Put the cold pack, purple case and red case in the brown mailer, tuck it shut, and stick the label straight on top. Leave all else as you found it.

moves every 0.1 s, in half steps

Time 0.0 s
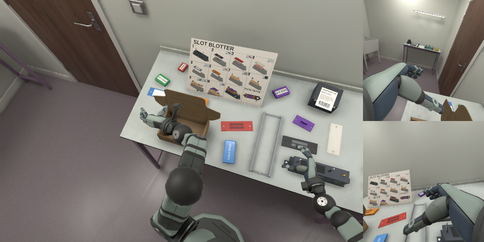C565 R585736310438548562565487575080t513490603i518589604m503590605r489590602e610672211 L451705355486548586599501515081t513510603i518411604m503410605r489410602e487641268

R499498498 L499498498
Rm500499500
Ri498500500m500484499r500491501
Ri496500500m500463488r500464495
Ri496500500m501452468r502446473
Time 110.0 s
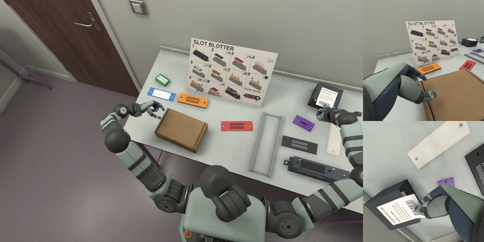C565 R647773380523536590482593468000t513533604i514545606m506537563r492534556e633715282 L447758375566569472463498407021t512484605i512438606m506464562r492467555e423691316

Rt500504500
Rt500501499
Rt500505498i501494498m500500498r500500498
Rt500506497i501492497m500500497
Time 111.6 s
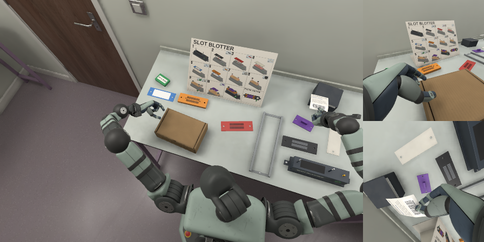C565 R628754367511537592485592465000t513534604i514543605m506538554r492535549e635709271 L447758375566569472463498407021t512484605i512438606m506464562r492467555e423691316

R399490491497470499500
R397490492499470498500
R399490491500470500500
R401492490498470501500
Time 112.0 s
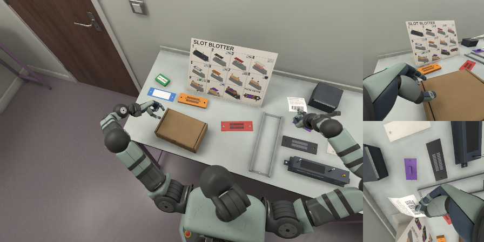C565 R605752365491538592494592461000t513534604i514543605m506538554r492535549e633705273 L447758375566569472463497407021t512484605i512438606m506464562r492467555e423691316

R399490491497468499500
R402490492497470499500e481486532
R400490493498470501500
R399492491498470501500
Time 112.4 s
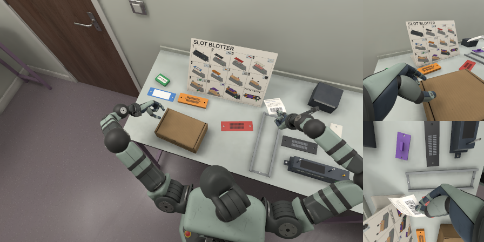C565 R582750364470540587504591460000t513534604i514543605m506538554r492535549e629702279 L447758375566569472463497407021t512484605i512438606m506464562r492467555e423691316

R399492491497470499500
R402492492497470499500
R400494493498468501500
R400496493498470501500
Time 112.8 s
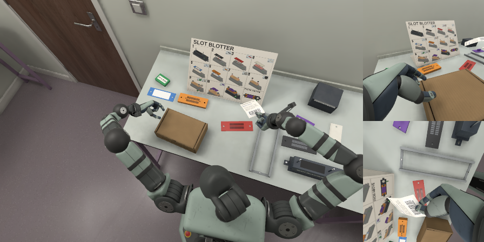C565 R559749363451542577514591460000t513534604i514543605m506538554r492535549e621696287 L447758375566569472463498407021t512484605i512438606m506464562r492467555e423691316

R402500494498470501500
R402502492498470501500
R402504494500470500500
R402506494499470498500
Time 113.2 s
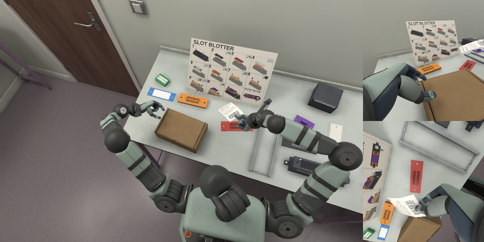C565 R536750362435543563523590463000t513534604i514543605m506538554r492535549e610693297 L447758375566569472463498407021t512484605i512438606m506464562r492467555e423691316

R404506493497472499500
R404506493498472501500e438504545
R402506494498470501500e435508544
R402504494498470501500
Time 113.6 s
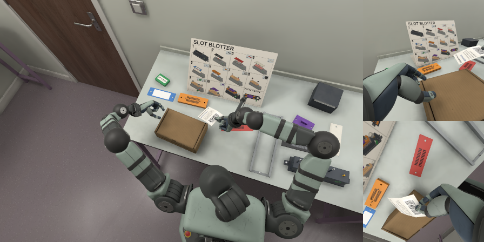C565 R514752360423544546532589467000t513534604i514543605m506538554r492535549e596693306 L447758375566569472463498407021t512484605i512438606m506464562r492467555e423691316

R402504492498470501500
R402506492500470500500
R402506494500472500500
R403506495498472501500
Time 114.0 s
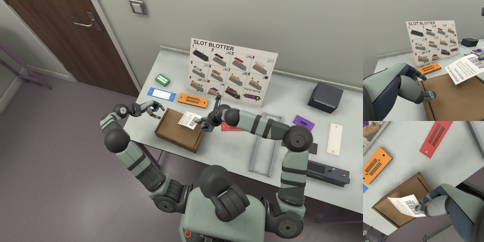C565 R494753359416545530538589473000t513534604i514543605m506538554r492535549e578694313 L447758375566569472463498407021t512484605i512438606m506464562r492467555e423690316

R410506494498474501500
R420504493500476500500
R454500494500486500500
R487498496
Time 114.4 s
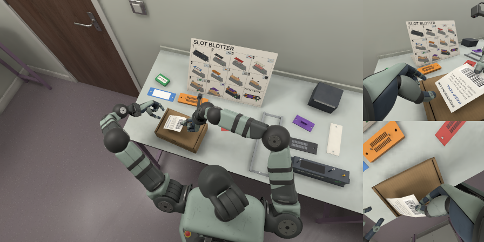C565 R476754358412546515542588479000t513534604i514543605m506538554r492535549e561696314 L447758375566569472463498407021t512484605i512438606m506464562r492467555e423690316

hold
hold
hold
hold
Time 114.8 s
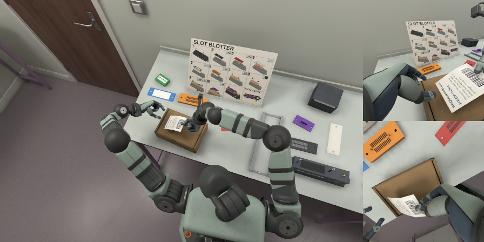C565 R477754358412545515542588479000t513534604i514543605m506538554r492535549e561696314 L447758375566569472463498407021t512484605i512438606m506464562r492467555e424690316

R513512503 L525504483
R524526508 L553510468
R526534502 L569514463
R518538495 L569520463
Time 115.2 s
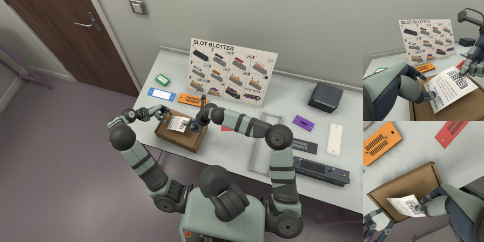C565 R481761359412545515542588479000t513534604i514543605m506538554r492535549e564698316 L459761369566569472463498407021t512484605i512438606m506464562r492467555e430685316

R512542494 L543528474
R507538492 L516534487
R502522495 L503522496
L501506497
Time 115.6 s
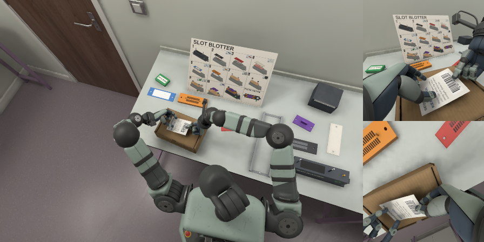C565 R481767358412545515542588479000t513534604i514543605m506538554r492535549e566702318 L462767367566569472463498407021t512484605i512438606m506464562r492467555e433686319

hold
hold
hold
hold
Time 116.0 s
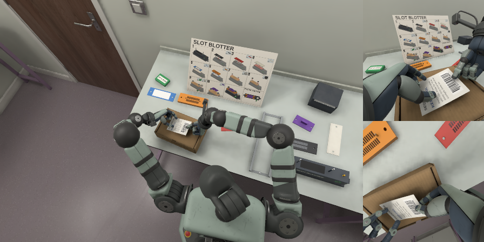C565 R482767358412545515542588479000t513534604i514543605m506538554r492535549e566702318 L462767367566569472463498407021t512484605i512438606m506464562r492467555e433686319

L490504503
L480510506
L486516503
R499498498 L496522497
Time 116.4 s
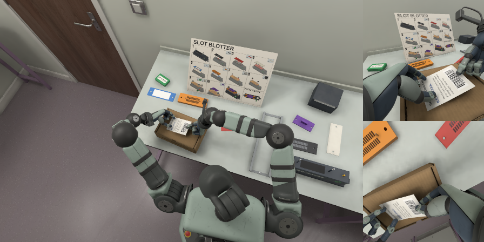C565 R482767358412545515542588479000t513534604i514543605m506538554r492535549e566702318 L459770368566569472463497407021t512484605i512438606m506464562r492467555e431688320

R497498499 L501520497
L501516497
R499500498 L501516497
Rt500506498i501495498r500501499 L500518496i499498500
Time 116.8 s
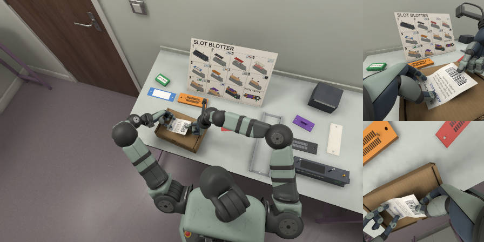C565 R481767358412545515542588479000t513534604i514543605m506538554r492535549e565702318 L459772369567569473463499407020t513484605i514439605m506464562r492467555e430691321

Rt500502499i500498499r500500499 L502518495i498497500
Rt500499500i500501500r500499500
Rr500499501 Li498496501
R502500499t500499500i500501500r500500501 Lt498500499i497496501
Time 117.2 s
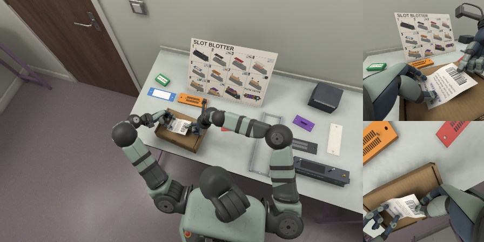C565 R481767358412545515542588479000t513533605i514544605m506538554r492534549e565702318 L459772369567569473463500407020t514484605i515439605m506464562r492467555e429691322

Rt500499500i500501500
Rt500496500i499504500 Lt497499499i496495501
Rt500493500i499509500m500499502r500500502
Rt500491500i498513499m500500502r500499504 Li496494501
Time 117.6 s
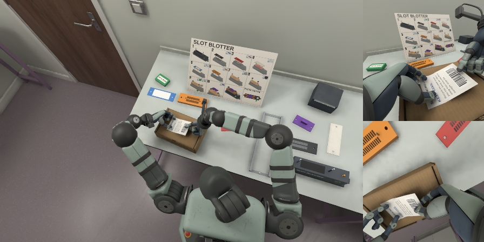C565 R481767358412545515542588479002t513529605i514549605m506537555r492535550e565702318 L459772368567569473463500407020t513484604i514439605m506464562r492467555e429691322

Ri498513499m500498504r500499505
Rt500496500i499510499m500498504 Li495493500
Ri499506499m500498504r500500503
Ri499503500m500501505 Li494493500
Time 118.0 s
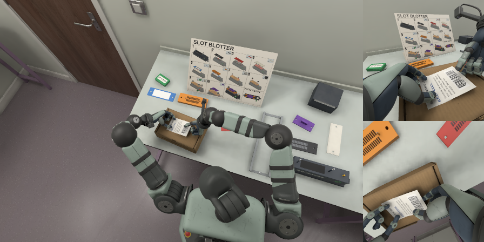C565 R481767359412545515542588479011t513524604i513560604m506535559r492534554e565702318 L459772368567569473463500407020t513484604i514439605m506464562r492467555e429691321

Ri499501500 Li494493501
Ri499499501 Lt498500501i494493501
Ri500498501 Li494492501
Ri500496501
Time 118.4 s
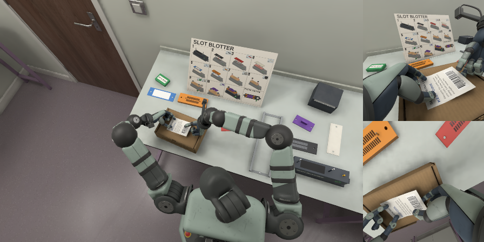C565 R481767358412545515542588479012t513523605i512560605m506537562r492534555e565702318 L460771368567569473463501407020t512484605i513439606m506464562r492467555e429691321

Ri501495500
Li494491500
R499500503
R500500504 Li494491499
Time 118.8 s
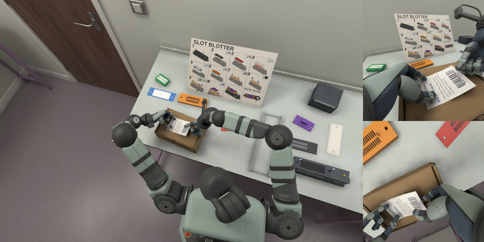C565 R481767359412545515542588479010t513523605i513555605m506537562r492534555e565702318 L460771368567569473462501407020t512483605i513439606m506464562r492467555e429691321

hold
Li494490499
Lt499501500
hold
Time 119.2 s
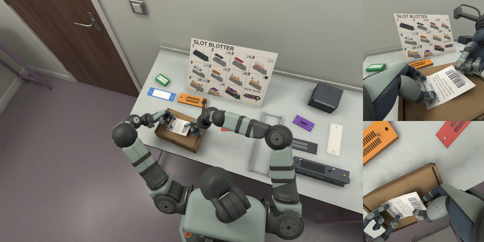C565 R481767359412545515542588479010t513523605i513555605m506537562r492534555e565702318 L460771368567569473462500407020t512483605i512438605m506464562r492467555e429691322

R504502498
R510502497
R517500494 Lt500502499i494490500
R521498489
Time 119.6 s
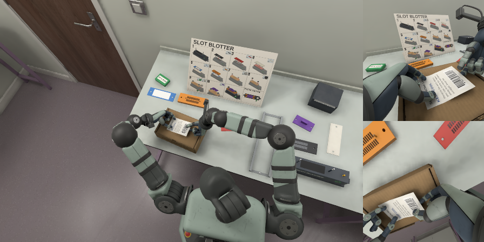C565 R484767357412545515542588479010t513523605i513555605m506537562r492534555e567702318 L460771368567569473462501407020t512484604i512438605m506464562r492467555e429691322

R525498487
R528500488
R525496483496502500500t500496500i500504500 L499510498t500501500i494488500
R517486471486506503500t500492500i500508500 L499494498i494487500
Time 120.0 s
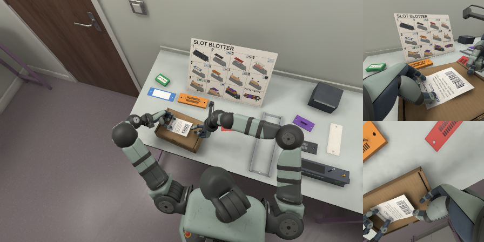C565 R489767354412545515541588476012t513522605i513557605m506537562r492534555e573701317 L460771368567569473463500407023t512485604i511436605m506464562r492467555e429691321

R511476461478510505500t500489500i500511500 L508482494
R512472453473512505500t500488500i500512500 L526476485i496492499
R516468447472514503500t500491500 L537480476i501506500
R517468444471514504500 L543490474i502510500
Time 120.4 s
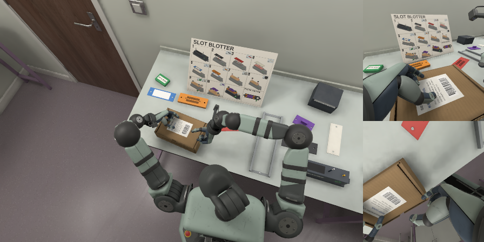C565 R491761346412545515536583458029t513510605i513569605m506537562r492534555e581700316 L464768366566569472463498407029t512486604i510426605m506464562r492467555e434685319

R515472450473514505500 L533496481
R510478459478512505500 L514500493i502505500
R505484470483508502500
R502492486
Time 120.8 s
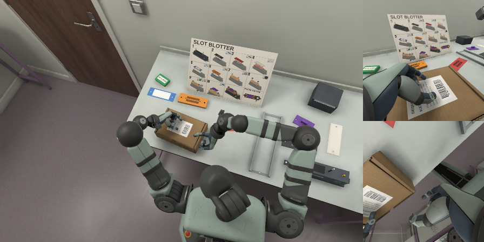C565 R493756337412546515529575440032t513508605i513570605m506537562r492534555e587702316 L468768364566569472463498407024t512486604i513435606m506464562r492467555e436684319

R502498495498500501500 Li500501500
hold
hold
hold
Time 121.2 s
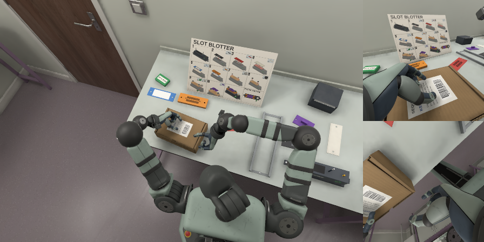C565 R493756336412545515529575440032t513508605i513570605m506537562r492534555e587702316 L468768364566569472463498407024t512486604i512436605m506464562r492467555e436684319

hold
R502500495
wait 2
R503498496
hold
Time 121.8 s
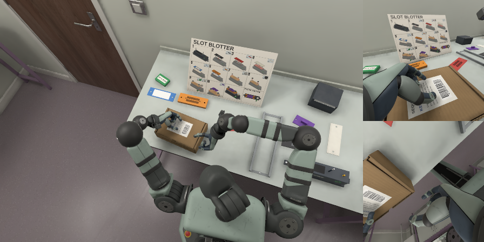C565 R493756336412545515529575440032t513508605i513570605m506537562r492534555e587702315 L468768364566569472463498407024t512486604i512436605m506464562r492467555e436684319

L501502497
L500512496
L497524495
L497528495
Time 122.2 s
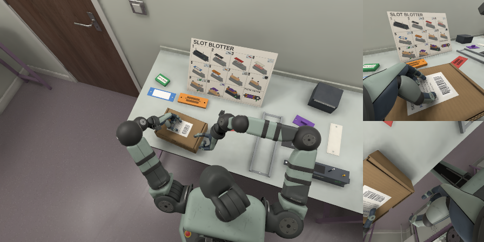C565 R493756336412545515529575440032t513508605i513570605m506537562r492534555e587702315 L467771364567569472463498407023t512486604i513436605m506464562r492467555e435686320

L500524496
hold
L502514495t500502500i498497500
L504498495t500502501
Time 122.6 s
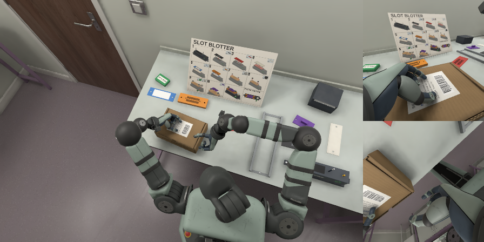C565 R493756336412545515529575440032t513508605i513570605m506537562r492534555e587702316 L467772364567569473463500407024t513486604i515436605m506464562r492467555e434687321

L512484492t500503501
L536480482t500501500i497497500
L553484471i499499500
L542500476i500501500
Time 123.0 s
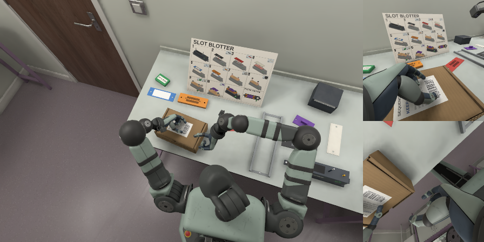C565 R493756336412545515529575440032t513508605i513570605m506537562r492534555e588702315 L475769360566569472463498407027t513488604i512433605m506464562r492467555e439682319

L520516487i501501500
L504524495
L499522498
L499518498498498501500
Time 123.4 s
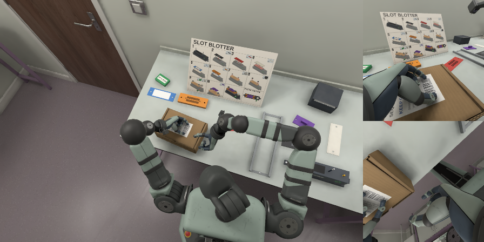C565 R493756336412545515529575440032t513508605i513570605m506537562r492534555e587702315 L476772360567569473463499407026t513488604i515435605m506464562r492467555e439684321

hold
hold
Li496498500
L503512496t499502501i497495501
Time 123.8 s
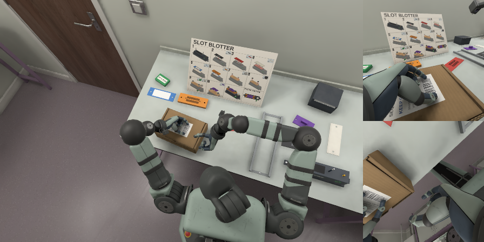C565 R493756336412545515529575440032t513508605i513570605m506537562r492534555e587702316 L476772360568569473464500407026t513488604i515436605m506464562r492467555e439685321

L502492495t499505501i496492501
L496472497i496491500e520478486
L481456507i496493500e508478480
L463452516t500501499i500499499
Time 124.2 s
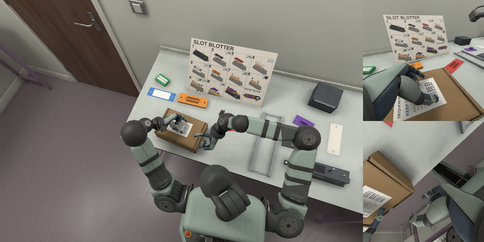C565 R494756336412545515529575440032t513508605i513570605m506537562r492534555e587702315 L473766361567569472464498407035t512493605i511426606m506464562r492467555e441681318

L443460525i501502500
L429468532
L424472536
L426474535
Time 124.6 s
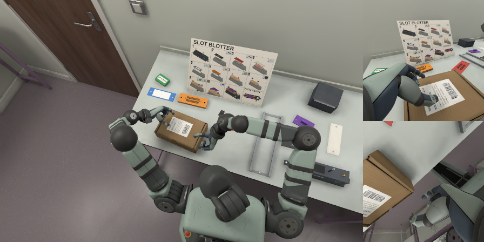C565 R493756336412545515529575440032t513508605i513570605m506537562r492534555e587702315 L457759369567569472464497407034t512493604i512429605m506464562r492467555e432683315

L437476530
L451478523
L474486511
L492494502
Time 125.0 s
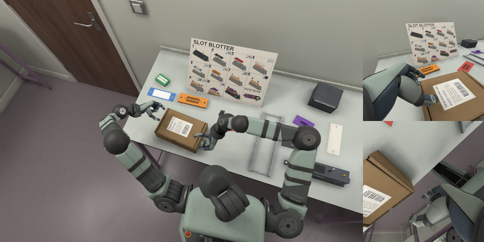C565 R493756336412545515529575440032t513508605i513570605m506537562r492534555e588702315 L448755373567569472464497407034t512493604i512429605m506464562r492467555e424687314

hold
hold
hold
R526488485t500499500i500501500 L481488503t500501500i500498500
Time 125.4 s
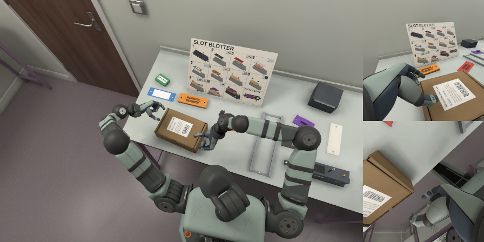C565 R494756336412545514529575440032t513508605i513570605m506537562r492534555e588702315 L447755374567569472464497407034t512493604i512429605m506464562r492467555e424688314

R551478472t500496500i500504500 L460474509t500505500i500495500
R566472466t500492500i500508500 L448466513t500508501i500492500
R569470465t500490500i500510500 L447464516t500511501i500490500
R564472467t500488500i500511500 L449468515t500511500i500489499
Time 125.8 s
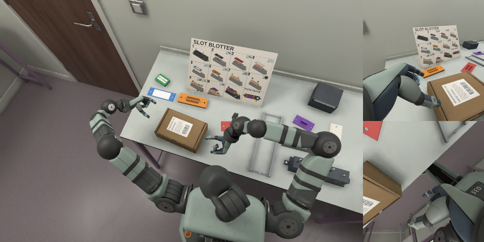C565 R508750329412545515528575440045t512500605i513579605m506537562r492534555e601700309 L436748377567569472464497407048t512502605i512419606m506464562r492467555e416693311

R555476472t500489499i500510499 L457472513t501510498i501490498
R531486482t500492498i500508498 L476484506
Lt500504499
R502500499
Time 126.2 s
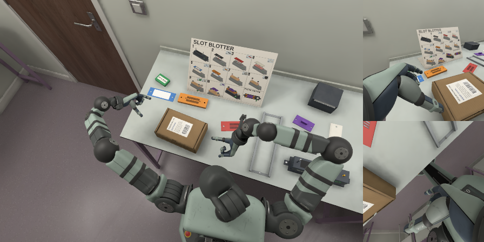C565 R513747326412545515528575440059t513491603i513588604m506537562r492534555e608699304 L431745379567569472464497407060t513510603i513411604m506464562r492467555e411699310

Ri500501500
Rt500499500
hold
hold
L504498495
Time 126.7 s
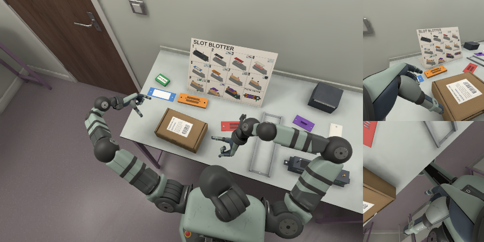C565 R513747326412545514529575440061t512489603i513589604m506537562r492534555e608699304 L431745379567569472464497407060t512510603i513411604m506464562r492467555e411699310

hold
hold
hold
hold
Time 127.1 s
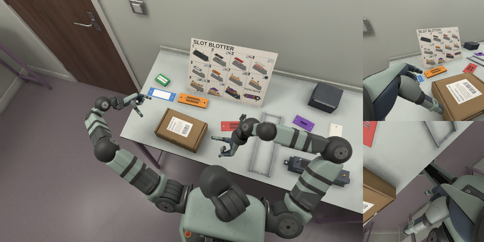C565 R513748326412545514529575440061t512489603i513589604m506537562r492534555e608699304 L431745379567569472464497407060t512510603i513411604m506464562r492467555e411698310

hold
hold
hold
hold
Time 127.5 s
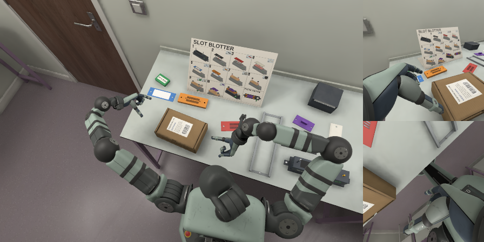C565 R513748326412545514529575440061t512489603i513589604m506537562r492534555e608699304 L431745379567569472464497407060t512510603i513411604m506464562r492467555e411698310

done
